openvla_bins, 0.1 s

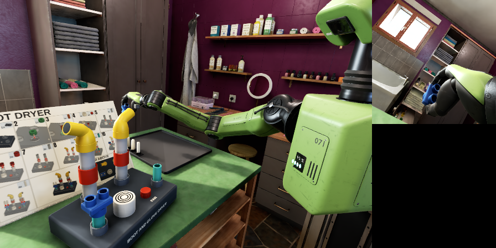R -292 -75 1003, -55 56 62, -48 -82 31, 48, tips 15 15 124, 24 78 125, 6 79 125, -10 42 56. Base. Camera 431, 7 -95 -30

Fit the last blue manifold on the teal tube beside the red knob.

128 123 120 135 117 130 89 128 128 128 128 128 128 128 128 128 128 128 128 128 128 128
